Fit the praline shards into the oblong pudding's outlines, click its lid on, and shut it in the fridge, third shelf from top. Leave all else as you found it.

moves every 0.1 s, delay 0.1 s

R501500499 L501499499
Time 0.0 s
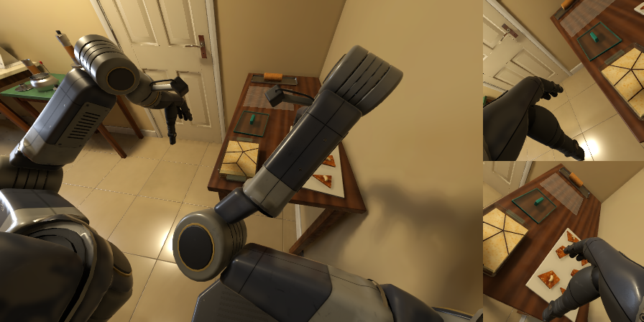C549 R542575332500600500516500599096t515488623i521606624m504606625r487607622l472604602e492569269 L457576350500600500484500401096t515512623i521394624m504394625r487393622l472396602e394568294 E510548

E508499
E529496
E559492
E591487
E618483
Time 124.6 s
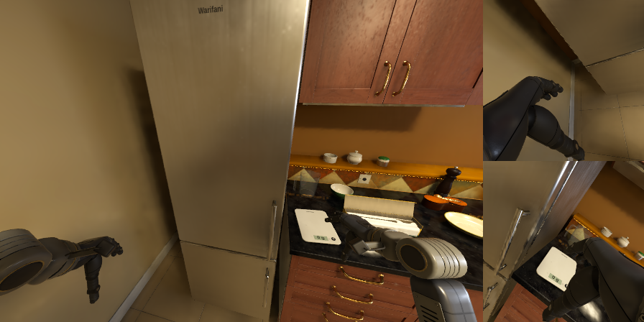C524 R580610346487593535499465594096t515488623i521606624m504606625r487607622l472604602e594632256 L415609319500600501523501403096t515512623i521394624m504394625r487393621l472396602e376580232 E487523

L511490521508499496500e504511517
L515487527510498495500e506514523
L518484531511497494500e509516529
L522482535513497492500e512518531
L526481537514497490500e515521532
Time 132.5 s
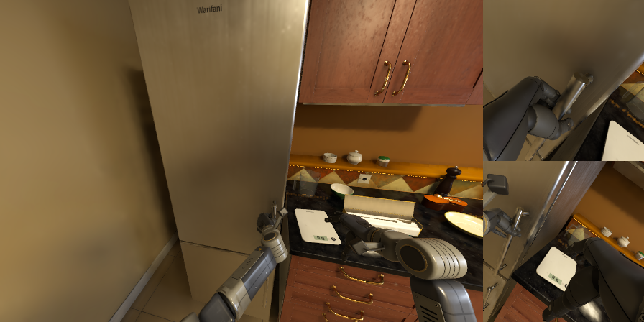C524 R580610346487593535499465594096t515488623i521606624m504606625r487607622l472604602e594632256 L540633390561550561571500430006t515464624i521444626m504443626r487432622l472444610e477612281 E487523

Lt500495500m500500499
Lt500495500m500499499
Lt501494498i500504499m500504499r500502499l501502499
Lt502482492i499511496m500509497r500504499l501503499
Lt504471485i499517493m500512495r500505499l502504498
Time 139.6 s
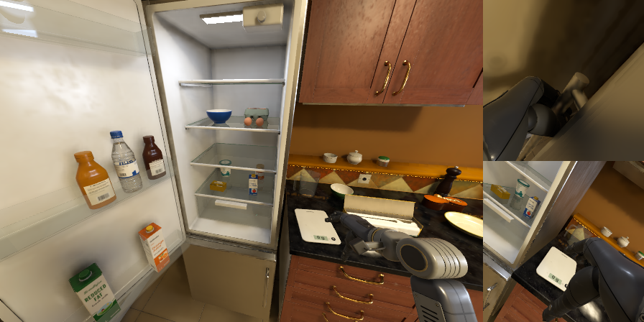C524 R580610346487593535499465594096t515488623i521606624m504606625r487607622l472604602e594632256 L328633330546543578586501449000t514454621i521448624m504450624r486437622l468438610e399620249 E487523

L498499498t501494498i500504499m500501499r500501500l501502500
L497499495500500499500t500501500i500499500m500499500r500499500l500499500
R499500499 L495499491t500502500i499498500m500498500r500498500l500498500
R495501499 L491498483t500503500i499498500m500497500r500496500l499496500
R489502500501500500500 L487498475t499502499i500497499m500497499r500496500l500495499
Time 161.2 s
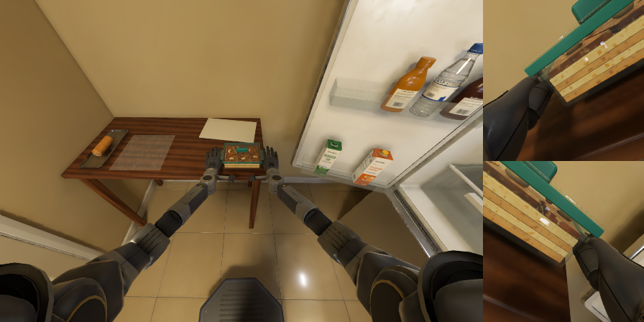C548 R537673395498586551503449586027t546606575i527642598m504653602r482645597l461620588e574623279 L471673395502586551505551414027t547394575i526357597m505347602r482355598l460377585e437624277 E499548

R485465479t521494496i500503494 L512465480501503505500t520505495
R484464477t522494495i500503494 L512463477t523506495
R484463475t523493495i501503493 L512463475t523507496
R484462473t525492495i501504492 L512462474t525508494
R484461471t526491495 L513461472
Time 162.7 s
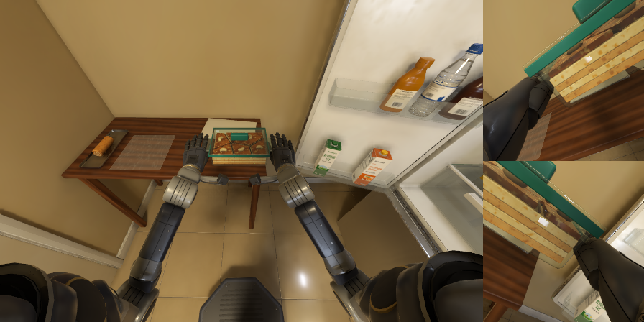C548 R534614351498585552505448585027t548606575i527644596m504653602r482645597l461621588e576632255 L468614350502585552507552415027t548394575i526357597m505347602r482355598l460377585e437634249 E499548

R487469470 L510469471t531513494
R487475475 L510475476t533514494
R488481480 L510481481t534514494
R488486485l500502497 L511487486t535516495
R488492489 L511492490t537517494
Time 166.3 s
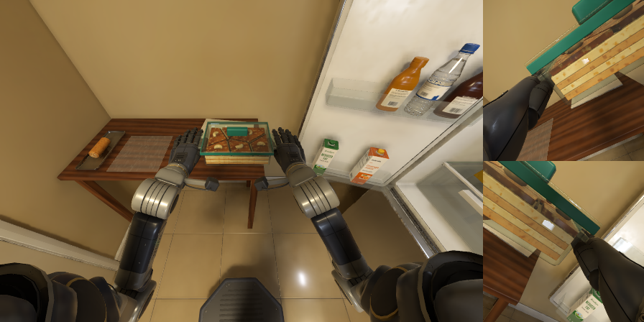C548 R534602341495586551499449586027t547607575i527644596m505653602r482645597l460621588e581630259 L468602340506585552502552415027t545393575i526357597m505347602r482355598l460377585e436632254 E499548

Lt534513493 B507489443
Rl500502497 Lt535514493 B508488435
B508488431
Rt536484493 B509488430
B508488433
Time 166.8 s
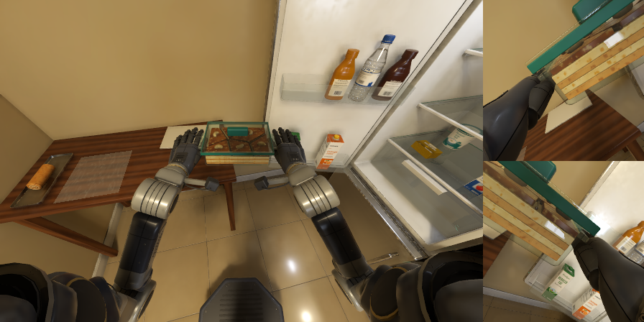C548 R534602341495586551500449586027t547607575i527644596m505653602r482645597l461621588e580630258 L468602340505585552502552414026t546393575i527357597m505347602r482355598l460377585e435632254 E499548

Rt535484493 L512498495 B507489439
Rt536484493 B506490448
Rt533486494 B506492459
Rt532486494 B504495472
Rt533486494 B502498486
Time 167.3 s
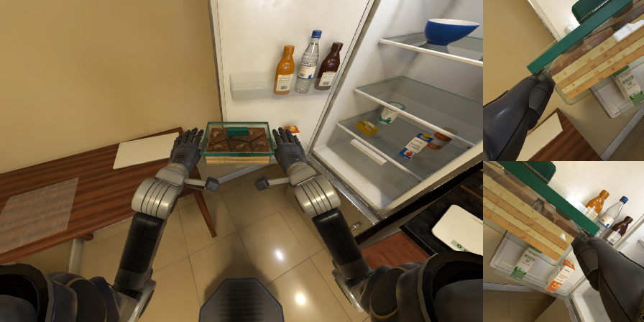C548 R533602341494586551500449586027t547607575i527644596m504653602r482645597l461621588e578630259 L468602340505585552502552414026t547393574i527357597m505347602r482355598l460377585e434632253 E499548

Ri500499501 B503499493
Rt533486494 B508498489
B515495478
Lt533514494i501500501 B523492466
B530489455
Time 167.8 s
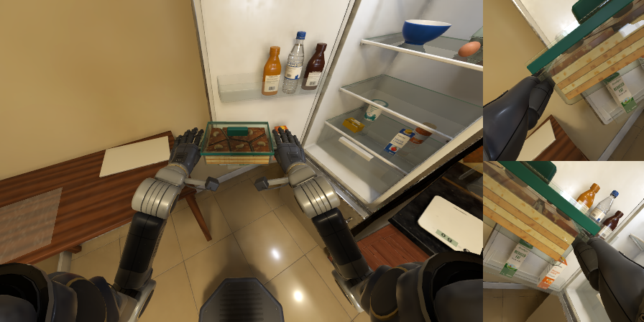C548 R534602341495586551499448586026t546607575i526643597m505653602r482645597l461621588e581630262 L468602341506585552502552415026t546393574i527356596m505347602r482355598l460377585e436633257 E499548

B536486447
Li500502503 B540484440
Li500503503 B544483433
Rt532487494 B546481428
Ri501501499 B548480426
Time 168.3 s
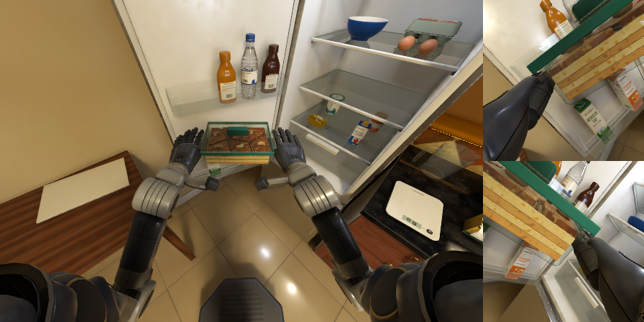C548 R534602341495586551499449586026t546607575i526643597m505653602r482645597l461621588e581630261 L468602340506585552502552414025t546393575i527359600m505347602r482355598l460377585e436632257 E499548

Li501498498 B550480424
Rt531487494 Lt533514495i501497497 B550480424
B548480426
Li501496495 B546482430
Li500498497 B543483434
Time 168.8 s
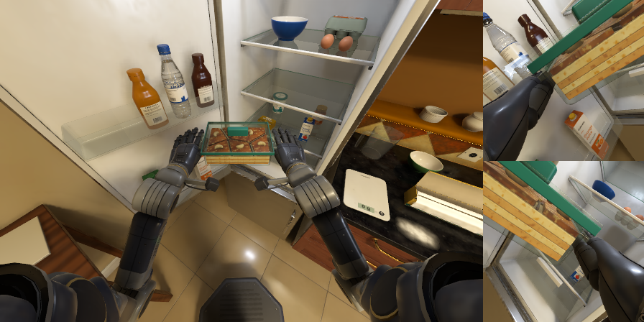C548 R534603340495586550499450586027t546607575i526644596m505653602r482645597l461621587e581630260 L468602340505585552501552414027t546393575i527357597m505347602r482355598l460377585e436632256 E499548

R488496492502494495500i502499501 B539485441
Li501499498 B534487449
Li501499499 B528490458
Rt531487494 Lt533514494i501500500 B521492467
B514495478
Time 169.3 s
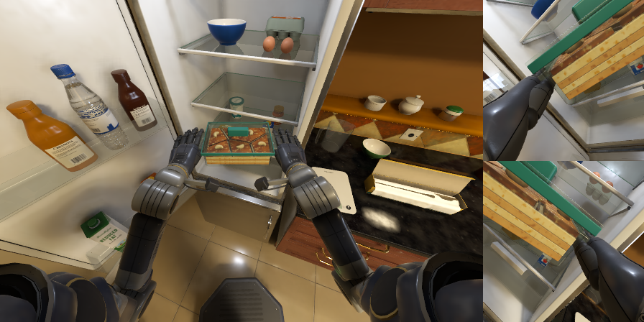C549 R533603340494586551500449586026t546607575i526643597m505653602r482645597l461622587e579630258 L468602339505585552501552414028t546393575i526354594m505347602r482355598l460377585e434632253 E499548

Rt531488494 Li501500500 B507498489
Li501501501
Rt530488494
Rt529489494 Lt533513494
Rt528489494 Li501502501
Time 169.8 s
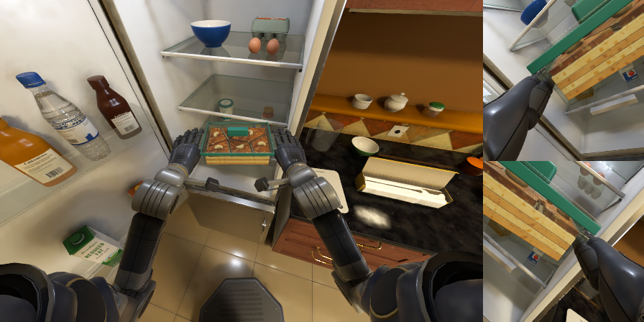C548 R533602340494586551499449586026t546607575i526643597m505653602r482645597l461622587e578630259 L468602340505585552502552414027t546393575i526356596m505347602r482355598l460377585e434632253 E499548

Ri503500500 Lt532513494i502502501
Rl499502497 Lt533513493i502501501
Lt534514494i501502502
Lt533514494i501501502
Rt528490495 Lt536516494i501502502
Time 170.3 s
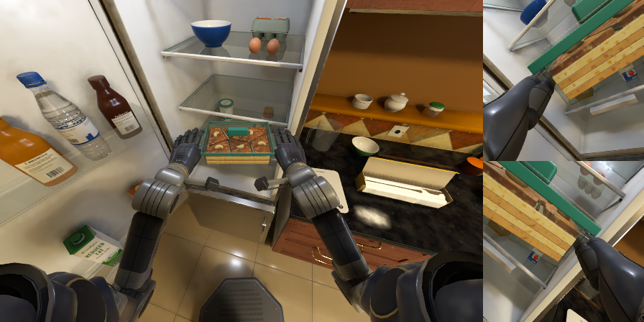C548 R533602341494586551500449586026t546607574i527644596m505653602r482645597l460622587e578630259 L468602340505586552501552414026t547393574i527358598m505347602r482355598l460377585e434632252 E499548

Rt527490495
Rt526491494 Li501500500 E501490
Rt525492494 Lt535516494i501500500 E505466
Rt525491495 E509438
Lt535516494i500499500 E512421
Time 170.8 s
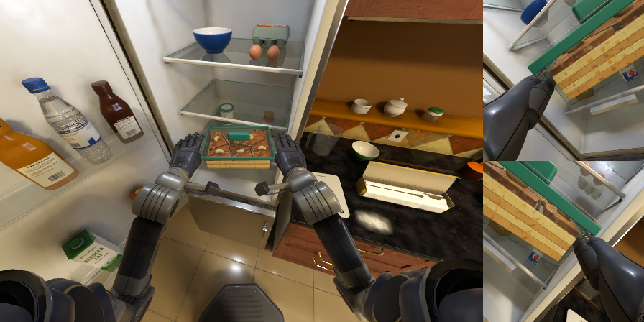C544 R535604339495586551500449586026t545608574i526644597m505653602r482645597l460622587e579632257 L469604339506585552501552414026t547393575i527359599m505347602r482355598l460377585e434634252 E499543

E511426
Rt526491495 Li500498498 E507450
Ri504499501
Rt525491495
Rt524492495 Lt534515494i499500499
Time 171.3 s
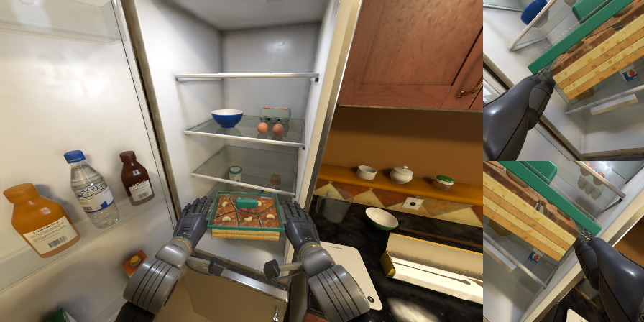C526 R539611336497586551504449586026t545607574i526644597m505653602r482645597l460622587e580639252 L474610339508585551497552414027t547393575i527357597m505347602r482355598l460377585e435641253 E502526

Rt523492495
hold
Rt522493495
Rt521493495i505499501
R487497494501496494500t522493495 L511498496
R485497492501498494500t520493495 L509499497501507505500t533514494
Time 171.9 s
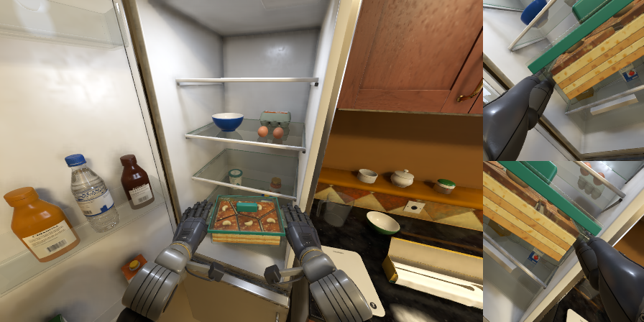C526 R539611336497586552504449586026t545608574i526643597m505653602r482645597l460622587e580639252 L474611339508585551497552414026t547393575i526357596m505347602r482355598l460377585e435641253 E502526

R481497490500500495500t521493495 L506499500501509505500
R479497488500502494500t520494495 L504498502501510506500
R477497486500504494500t522493495 L502497505501512506500
R474498485500506494500t520494495 L501497507501514505500
R474498488500506494500 L500497509501514505500
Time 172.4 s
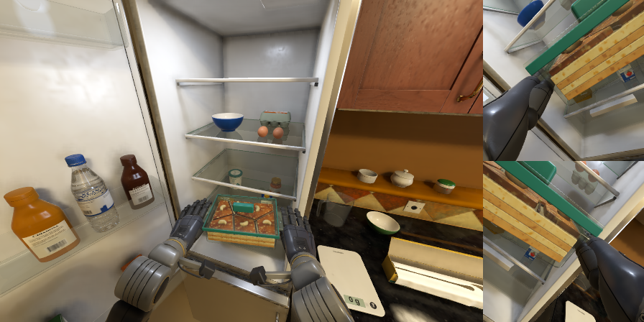C526 R535611331504586551517449584026t545608574i527643597m505653602r482645597l460622587e575637261 L470611343513585550488552415027t548393575i526357596m505347602r482355598l460377585e432640252 E502526

R474498494499505494500t519494495i504499500 L500497512501512505500
R476498502499503494500e483488534 L501496515502509505500
R478497510500501494500e482491525 L502496517502507505500t531513493
R481497519t518495496e487490523 L504496519
R484497526t521493497e493488523 L505496520502503505500t530513494
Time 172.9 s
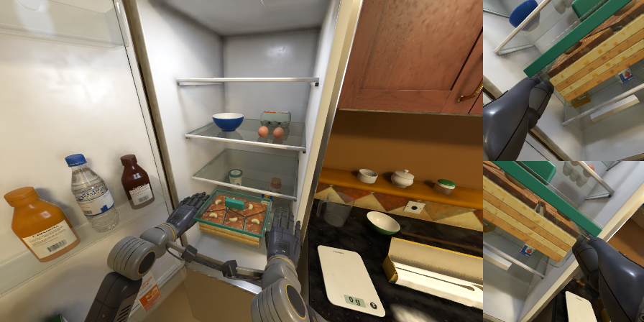C526 R527611333512586550529449581026t545607573i527642598m505653602r482645597l460622587e568634273 L465611353518586548480551416027t550393574i526357596m505347602r482355598l460377585e424636259 E502526

R487497529499495494500t523493497e497488521 L507495519503501505500t529513495
R488497530499493494500t523493498i504501500e500488518 L508495518503501505500
R489497530500491495500t526491498e503489516 L509495514503500505500
R491497530500491495500t525491498i502500500l500501499e504489514 L510495512503499505500t528513495
R492496529500490495500t526491497e504489513 L512495511503499505500
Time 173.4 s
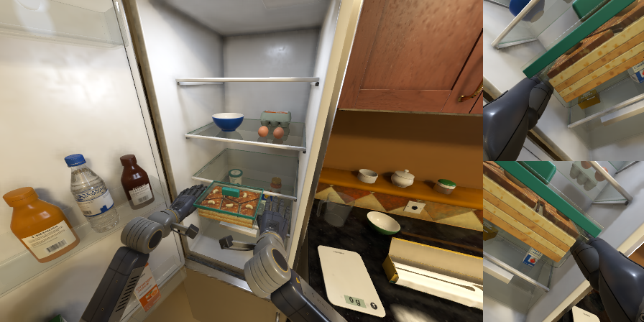C526 R525611350510586550524449583028t547606574i529644597m505653602r482645597l460622586e570630278 L461611366515586548486550415027t550394574i526357596m505347602r482355598l460377585e422631267 E502526

R493495528500490495500l500501498e505489513 L513495510503499505500
R493496528500490495500t528490497i500501499l500502497e505489514 L515495512503499505500t530513495
R494496528501491495500l500502498e504488515 L516494515503500505500t529513495
R495496528501493495500t529489496i499501499e503487516 L517495517503501505500t528512495
R495495527501494496500t527491496 L518495520t527511494
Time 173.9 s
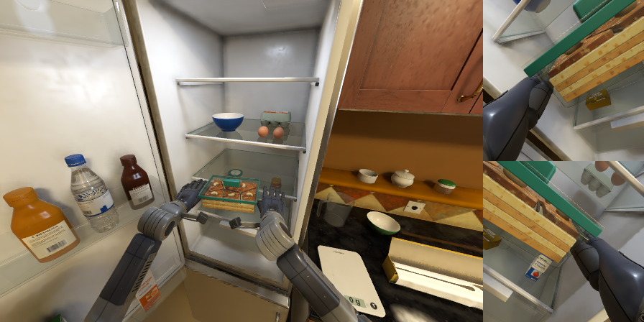C526 R527611367505586551516449585028t547605575i529643597m505653602r482645597l460623585e573626282 L461611376510586549494550414027t549394575i526357596m505347602r482355598l460377585e423628275 E502526

R496495526t528490496i499500500 L520495523
R496496525t528490495i498500500 L521495524t527511494
R496496524501496495500t528489495l500499501 L521495525503505505500
R496496523501497495500 L521495526
R496496522501498496500 L521495526503506504500e504480523
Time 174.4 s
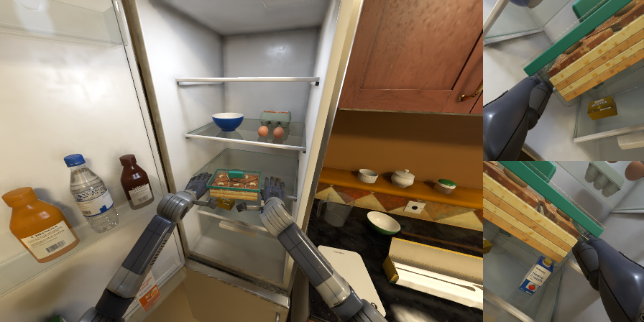C526 R531612383506586550516450585027t548606575i527644597m505653602r482645597l460624584e573621288 L465612392509586550494550414027t549394575i526357596m505347602r482355598l460377585e425621286 E502526

R496496521501498496500t531486494 L521496525503507504500t524509494
R495496520t533485494 L521496524503507504500t526511494
R494496519501497496500t534484494 L520495523503507504500t522508494
R493496519e496484514 L519494522t525510494i500501501
R492495519502496496500t534484494e496484514 L518495520t522508494
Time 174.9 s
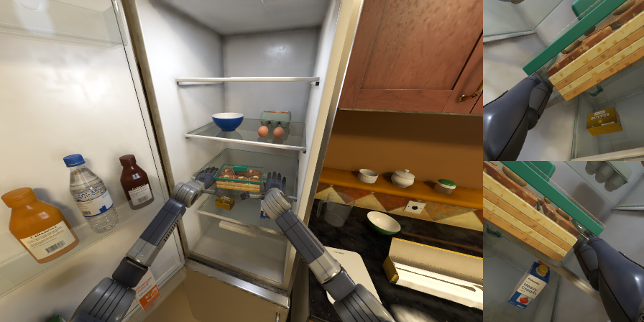C526 R534613395508587549520450585027t549606575i527644597m505653602r482645597l460623585e571617292 L469614406510587549490550414027t549394575i526357596m505347602r482355598l460377585e427613294 E502526

R491495518e494485513 L518495518504505503500t524509494
R490495518t529487494e493484513 L518494517t520507494i500500501
R489495518t529487494 L518493517t520507494
R490494518t529486494 L518493516
R490494517 L517494515t520507494i500499499
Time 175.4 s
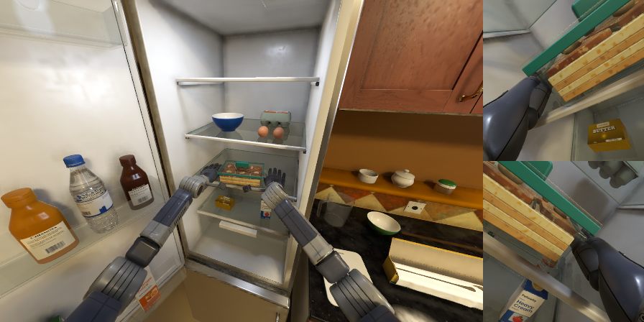C526 R537615408508586550520450584028t552605574i527644597m505653602r482645597l460623585e569609298 L471616420512586549489550414026t547393574i526357598m505347602r482355598l460377585e434603302 E502526

R489494516 L517494515
R489494513 L516493512
R488494509t529487494 L515493508t519506495
R487495504t528487494 L515494503t520507495
R487495501t526488495 L514495499t519506495
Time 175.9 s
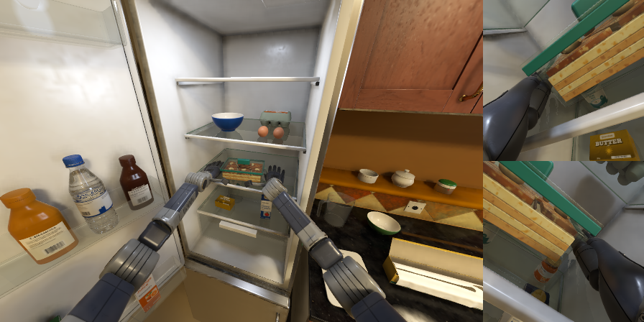C526 R538617417508587549520450584028t552605574i527644597m505653602r482645597l460623585e566605301 L473617429512586549489550414026t547393574i526357597m505347602r482355598l460377585e440597307 E502526

R486495499t527487495 L513495497
R486496498t528487495 L513496496
R486498497 L513497495502503504500
R486499497t528487496 L513498495t520507496
R487499497t527487496 L513498496t518507497
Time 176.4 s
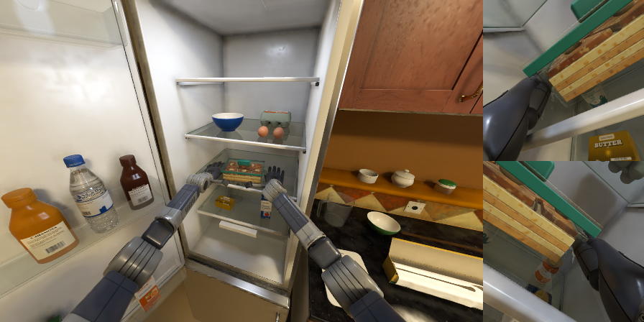C526 R538619418508586551520449584027t551606573i527644597m505653602r482645597l460623585e566605301 L473619430512586550489551415025t547392572i526357597m505347602r482355598l460377585e440597307 E502526

R487499497t528486497 L513499496t519507497
R487500498499496495500t524488498 L513500496t520508498
Lt518507498
R487500498t524488499 L512500496t517507498
Lt516507499
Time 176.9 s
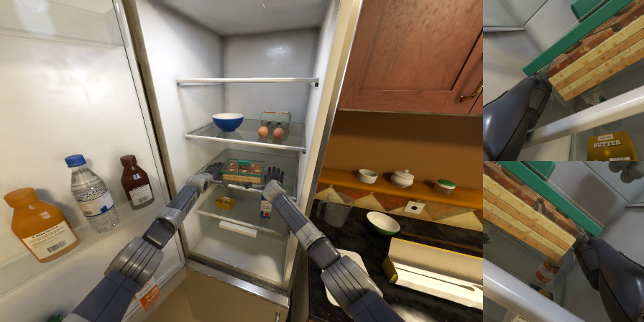C526 R538619419508586551520449584026t550607572i527644597m505653602r482645597l460623585e566605302 L473620431513586550489551415025t547392572i526357597m505347602r482355598l460377585e441597308 E502526

Rt524488500 Lt515507499
Rt523488500
Rt523489500 Lt516506500
R489501498t523489500 L512501497t520507501
R489502498t522489500 L512502497t522508501
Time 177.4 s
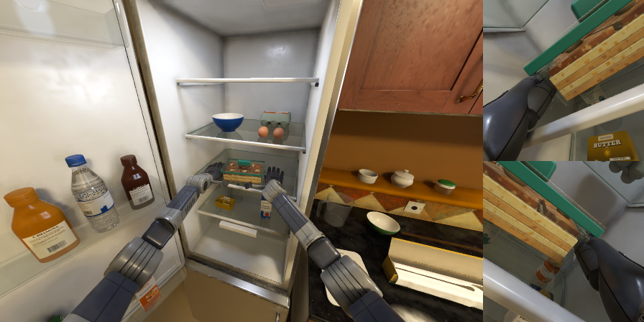C526 R538619419507586551520449584026t548607573i527644597m505653602r482645597l460623585e566605302 L473619431514585550488552415027t546394572i526357597m505347602r482355598l460377585e441597308 E502526

R489503498t522489500 L512503497
Rt521490501 L512504497t521508501
R489503498 Lt521509501
L512504497500502506500t522509502
R489503498t520490501
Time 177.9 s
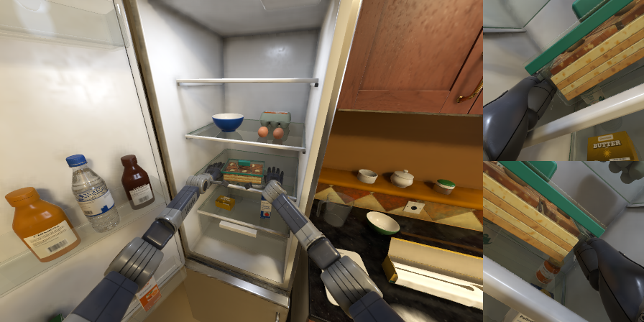C526 R538620419507586551520449583027t547607574i527644597m505653602r482645597l460623585e566606302 L473619431514585551489552415028t548394573i526357597m505347602r482355598l460377585e441597308 E502526

Rt522489501 Lt523510501
Rt524488501 Lt522509501
Rt526488501 Lt523510501
Rt527488501 Lt524510501
Rt525489500 L512504497t525511501
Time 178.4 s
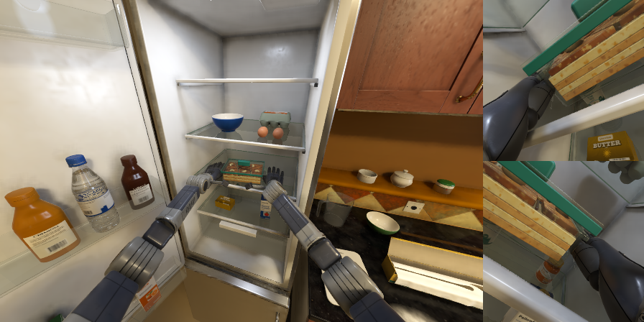C526 R538619419507586551519448583029t549605574i527644597m505653602r482645597l460623585e566606302 L473620431514585551489552415027t547394574i526357597m505347602r482355598l460377585e441597309 E502526

R489504498t526488500 L510504497t526512501
R492503498t525489500 L508504498t527513501
R496502496498501495500t526488499 L504503497499498506500t527514501
R499501493497507495500 L500503494498492506500t527514501
R500500492497506496500t524487500 L498502494499493506500t525514500
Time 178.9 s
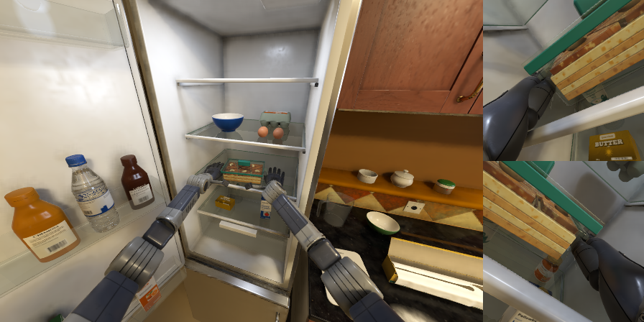C526 R540620417511586549525449583030t556604574i527644597m505653602r482645597l460623585e565606302 L471620431509586550494550414031t556397576i526356597m505347602r482355598l460377585e441598308 E502526

R500500493 L498500495499498505500t521512499
R499500491498499497500 L499500492t519511498
R496500488t515492498 L501500488499501503500t517510498
R493499483 L501500482t515508497
R492499478499498498500t511495497 L501499477t513507497e485514491
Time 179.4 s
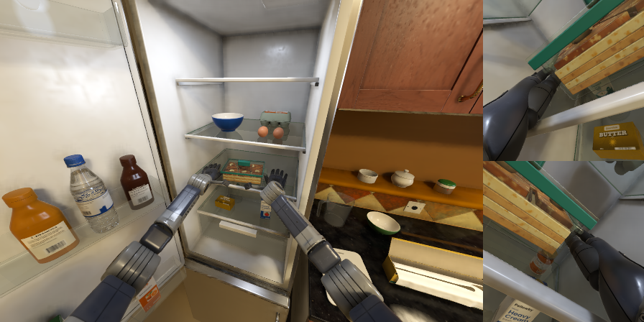C526 R541620412513587547527451583034t564599576i527644597m505653602r482645597l460623585e566608299 L468620426505588548497548412035t564401576i526356597m505347602r482355598l460377585e438601305 E502526

R491499474t512494497e506510493 L501499473t511505497
R490498471t511495497 L500499470t510504496
R490498471t510496497 L500498469t509503496
R490497471500498498500t507498497 L500497470501502502500
R490495472t508497497 L500495471t508503497
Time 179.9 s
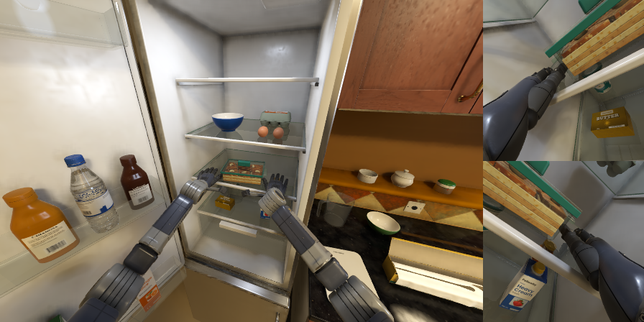C526 R538619398513587547527451583033t563601574i527644597m505653602r482645597l460623585e570616293 L466619412504587549496549413032t562399574i526356597m505347602r482355598l460377585e429611297 E502526

R491494474501498498500t507497498 L500495472501502502500t507503497
R492495478t507497498 L501495476501502501500t506502498
R493496482501497498500t504498498 L502496479501501501500
R496497487t493503501 L499498483501499501500t495498501
R497498491500498499500 L499498487501499501500t489496502
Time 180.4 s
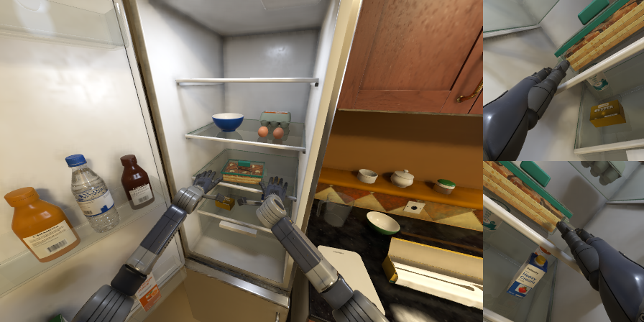C526 R535616389514586549524449583033t566600572i527644597m505653602r482645597l460623585e571620290 L466616401504586551496551414033t566400572i526356597m505347602r482355598l460377585e426618290 E502526

R497497492500498499500t493503502 L499498488501499501500t489496502
R497497491t494502501e504500499 L499497488501499500500
R497497491501499500500 L499497487500498500500
R497497491501498500500 L499497487500498500500
R496497491501497500500 L499497487
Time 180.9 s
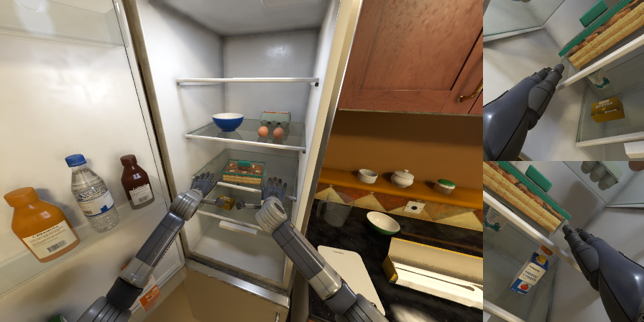C526 R533615384513586550521448583029t556604574i527644597m505653602r482645597l460623585e572622288 L465615395502585552498552415029t556396574i526356597m505347602r482355598l460377585e426622286 E502526

R496497492501497499500 L498497488501501500500e495503494
R496497489501496499500 L496497486501502500500e492504492
R495497484500496500500 L495497481500503500500e493506489
R493496475500495500500 L494496474500504500500e493509483
R490495466500495500500 L493496467500505500500e492511477
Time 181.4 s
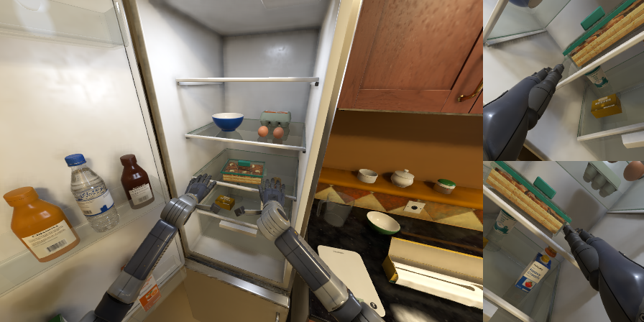C526 R530613376509585552514447584029t556604574i527644597m505653602r482645597l460623585e574625284 L463614385504585553494553415029t556396574i526356597m505347602r482355598l460377585e423625279 E502526

R491497460 L493496464500506500500e492511475
R492497456500501500500 L494496465500507500500e492510476
R494498454500504500500 L498498469500508500500
R496500453500508500500 L501500473499510500500
R499500452499509500500 L504500472499510500500
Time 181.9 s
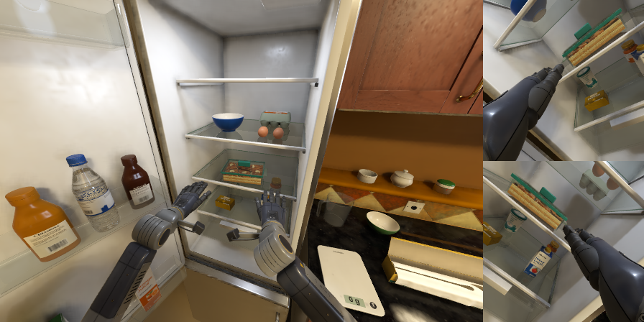C526 R526612353511584553517446583029t556604574i527644597m505653602r482645597l460623585e571632276 L461613368512585552482553417029t556396574i526356597m505347602r482355598l460377585e419631266 E502526

R502500451499508500500e493508489 L506499469500508500500
R506500452499506500500e497509485 L509499465500505500500
R509500454499504500500e497510480 L511499462499503500500
R509500463e495511479 L510499468
R506500475500501499500e493510480 L507500478500501500500
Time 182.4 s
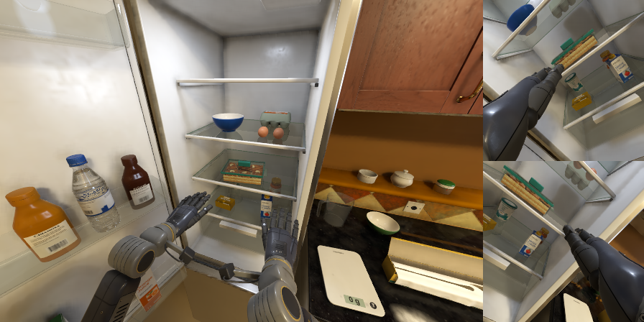C526 R529612329515585551525447581029t556604574i527644597m505653602r482645597l460623585e568638266 L466612350517585551475553419029t556396574i526356597m505347602r482355598l460377585e424637254 E502526

R503500487e494506487 L503501489
Re497502496 L501500496
L500500499
hold
hold
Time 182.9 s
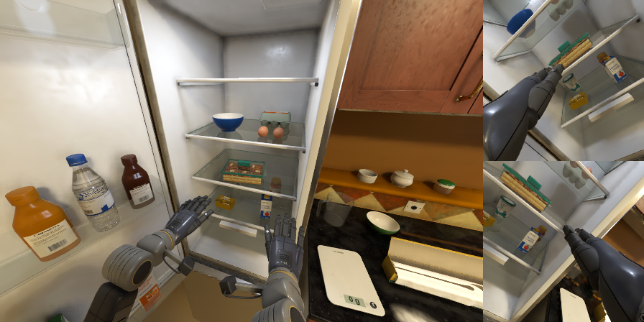C526 R530612325516585551525447581029t556604574i527644597m505653602r482645597l460623585e566639262 L467612347517585550474553419029t556396574i526356597m505347602r482355598l460377585e426639252 E502526

hold
hold
R501500498 L501499498
hold
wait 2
B496501499
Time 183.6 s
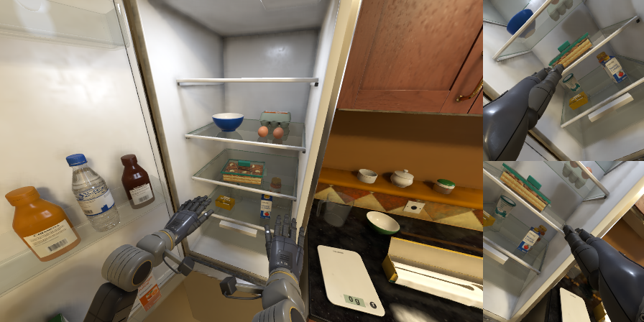C526 R530612325516585551525447581029t556604574i527644597m505653602r482645597l460623585e566639261 L467612347517585550474553419029t556396574i526356597m505347602r482355598l460377585e426639252 E502526

B488503498
B477505497
B466508495
B457511493
B449512492
